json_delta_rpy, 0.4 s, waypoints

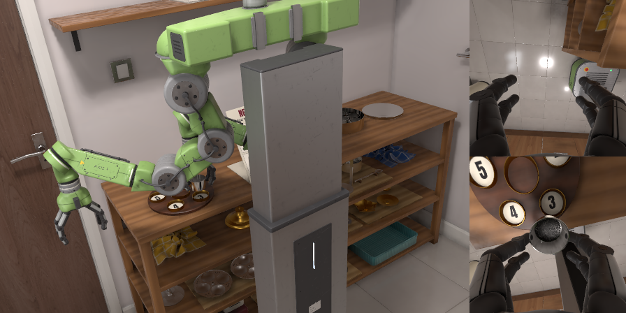R 308 112 119, -1 -1 -100, -23 -97 1, 51, tips 18 -31 146, 18 36 148, -18 41 147, -18 -41 147. L 278 526 121, 0 1 -100, 1 -100 -1, 99, tips 18 58 147, 18 -58 147, -18 -58 146, -18 58 146. Base. Camera -949 656 883, 78 -44 -45, -53 -84 -9

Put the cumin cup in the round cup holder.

{"right": {"position": {"x": 35.9, "y": 79.7, "z": -10.9}, "rotation": {"roll": 0.5, "pitch": -0.7, "yaw": -3.5}, "grip": 0.29, "thumb": {"thumb_x": 0.0, "thumb_y": 11.0, "thumb_z": -2.7}, "index": {"index_x": 0.0, "index_y": -13.5, "index_z": -1.4}, "middle": {"middle_x": 0.0, "middle_y": 0.3, "middle_z": 0.0}, "ring": {"ring_x": 0.0, "ring_y": -0.3, "ring_z": 0.0}}, "left": {"position": {"x": -0.1, "y": -0.3, "z": 0.1}, "rotation": {"roll": -0.1, "pitch": 0.0, "yaw": 0.0}, "thumb": {"thumb_x": -0.1, "thumb_y": 0.0, "thumb_z": 0.0}, "index": {"index_x": 0.0, "index_y": -0.3, "index_z": 0.0}, "middle": {"middle_x": 0.0, "middle_y": 0.1, "middle_z": 0.5}, "ring": {"ring_x": 0.0, "ring_y": -0.1, "ring_z": 0.5}}, "base": {"forward": -0.1, "left": 0.1, "turn_left": 0.0}}
